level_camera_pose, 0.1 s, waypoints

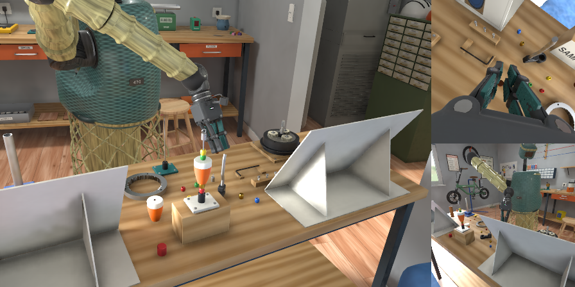R 36 510 1031, 38 84 -39, -70 -1 -71, 13. Camera 613, 2 44 90, 100 -5 0
R509628508538584461430499429013

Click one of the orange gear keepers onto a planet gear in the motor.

R521625516548584473451500413000
